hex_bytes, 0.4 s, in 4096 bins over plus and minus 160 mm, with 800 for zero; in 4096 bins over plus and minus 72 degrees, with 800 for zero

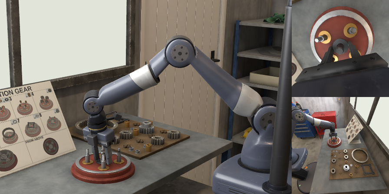R -139 628 1541, 12 98 16, 80 0 -60, 49. Base. Camera 673, 1 25 97, 100 -2 0

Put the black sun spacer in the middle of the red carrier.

802802809800800800739800800800
